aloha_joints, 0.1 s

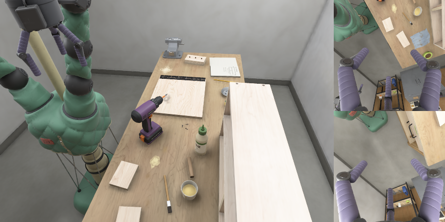R joints -39 35 -1 61 -16 98 39, 491 70 486, 0 0 -100, 0 100 0, 102. L joints 9 -3 -4 69 -21 113 -19, 323 424 601, 0 0 -100, 0 100 0, 99. Torso joints 296. Camera 666 756 812, -71 -19 -68, -20 98 -6
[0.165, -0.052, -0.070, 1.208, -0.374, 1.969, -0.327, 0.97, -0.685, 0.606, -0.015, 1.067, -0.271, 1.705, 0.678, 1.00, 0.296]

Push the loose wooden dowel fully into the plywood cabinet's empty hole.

[0.319, -0.153, -0.033, 1.351, -0.344, 1.846, -0.435, 0.63, -0.686, 0.606, -0.015, 1.068, -0.272, 1.705, 0.679, 1.00, 0.296]
